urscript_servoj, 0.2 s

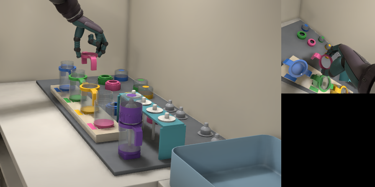R joints -6 22 12 95 -25 29 30, 601 139 979, 0 0 -100, 100 6 0, 54, tips 15 10 124, 24 79 125, 6 79 125, -10 41 58, -21 40 52. Torso joints 598. Base. Camera 102 -1340 1315, 41 87 -29, 91 -41 4
servoj([-0.1013, 0.3782, 0.2103, 1.6510, -0.4292, 0.5135, 0.5231])
rq_move(113)
set_thumb([0.015, 0.010, 0.124])
set_index([0.024, 0.079, 0.125])
set_middle([0.006, 0.079, 0.125])
set_ring([-0.010, 0.041, 0.058])
set_little([-0.021, 0.040, 0.052])
set_torso([0.598])
set_base([0.000, 0.000, 0.0000])

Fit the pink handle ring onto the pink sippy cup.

servoj([0.1333, 0.3131, 0.3242, 1.7167, -0.3200, 0.4966, 0.3166])
rq_move(151)
set_thumb([0.016, 0.026, 0.123])
set_index([0.024, 0.071, 0.125])
set_middle([0.006, 0.072, 0.123])
set_ring([-0.011, 0.042, 0.057])
set_torso([0.599])
